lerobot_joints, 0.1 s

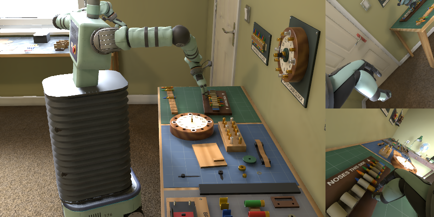R joints 97 48 -112 88 -135 106 -33, 535 -293 37, 27 -11 -96, -37 -93 0, 2, tips 13 28 105, 13 49 106, 5 37 57. L joints -41 70 60 134 116 -80 21, 301 420 202, 0 1 -100, -94 34 0, 26, tips 13 -12 104, 13 -66 105, 5 -36 62. Torso joints 224. Base. Camera -285 -1783 753, 33 84 -42, 93 -37 -1
{"right_j1.pos": 96.8, "right_j2.pos": 47.9, "right_j3.pos": -112.2, "right_j4.pos": 88.1, "right_j5.pos": -134.9, "right_j6.pos": 106.1, "right_j7.pos": -33.3, "right_grip.pos": 2, "right_thumb_x.pos": 13.0, "right_thumb_y.pos": 28.2, "right_thumb_z.pos": 104.8, "right_index_x.pos": 13.4, "right_index_y.pos": 48.5, "right_index_z.pos": 106.2, "right_middle_x.pos": 5.1, "right_middle_y.pos": 36.8, "right_middle_z.pos": 57.2, "left_j1.pos": -40.8, "left_j2.pos": 69.7, "left_j3.pos": 60.0, "left_j4.pos": 134.0, "left_j5.pos": 116.2, "left_j6.pos": -80.1, "left_j7.pos": 20.9, "left_grip.pos": 33, "left_thumb_x.pos": 12.6, "left_thumb_y.pos": -12.2, "left_thumb_z.pos": 104.4, "left_index_x.pos": 13.0, "left_index_y.pos": -66.1, "left_index_z.pos": 105.3, "left_middle_x.pos": 5.3, "left_middle_y.pos": -36.4, "left_middle_z.pos": 62.0, "t1.pos": 223.9, "forward.pos": 0.0, "left.pos": 0.0, "turn_left.pos": 0.0}

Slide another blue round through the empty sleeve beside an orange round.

{"right_j1.pos": 96.6, "right_j2.pos": 47.7, "right_j3.pos": -112.2, "right_j4.pos": 87.1, "right_j5.pos": -134.9, "right_j6.pos": 105.7, "right_j7.pos": -33.6, "right_grip.pos": 0, "right_thumb_x.pos": 14.3, "right_thumb_y.pos": 34.3, "right_thumb_z.pos": 103.7, "right_index_x.pos": 14.2, "right_index_y.pos": 42.1, "right_index_z.pos": 104.8, "right_middle_x.pos": 5.1, "right_middle_y.pos": 36.7, "right_middle_z.pos": 57.8, "left_j1.pos": -40.8, "left_j2.pos": 69.7, "left_j3.pos": 60.0, "left_j4.pos": 134.0, "left_j5.pos": 116.2, "left_j6.pos": -80.1, "left_j7.pos": 20.9, "left_grip.pos": 33, "left_thumb_x.pos": 13.2, "left_thumb_y.pos": -12.0, "left_thumb_z.pos": 104.4, "left_index_x.pos": 13.0, "left_index_y.pos": -66.2, "left_index_z.pos": 105.3, "left_middle_x.pos": 5.3, "left_middle_y.pos": -36.5, "left_middle_z.pos": 61.7, "t1.pos": 223.9, "forward.pos": -0.1, "left.pos": 0.1, "turn_left.pos": 0.0}
